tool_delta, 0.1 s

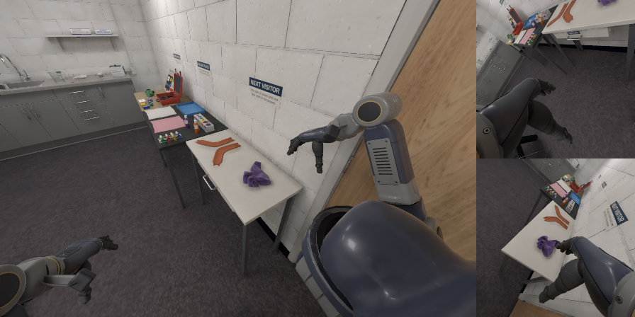R 220 338 422, 0 100 0, -56 0 83, 96, tips 15 -12 123, 21 106 124, 4 106 125, -13 107 122, -28 104 102. L -362 491 155, -6 100 -6, 10 -5 -99, 96, tips 15 12 123, 21 -106 124, 4 -106 125, -13 -107 122, -28 -104 102. Base. Head -34 38. Camera 1483, 0 62 79, 100 0 0

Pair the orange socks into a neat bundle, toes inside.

R500501500500500500500 L499499500500500500500 B512510488
